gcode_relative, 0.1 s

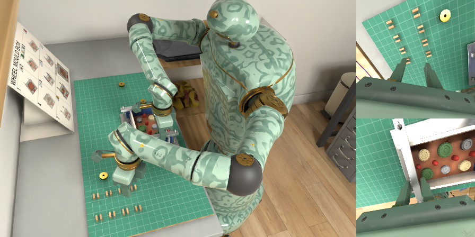R 397 89 74, 0 0 -100, 0 -100 0, 25. L 544 284 94, 0 0 -100, -55 -83 0, 44. Base. Camera 598 775 867, -25 -67 -70, -95 29 6

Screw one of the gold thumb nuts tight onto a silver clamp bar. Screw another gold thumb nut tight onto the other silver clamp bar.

T1 G91 G1 X0.0 Y0.0 Z6.1
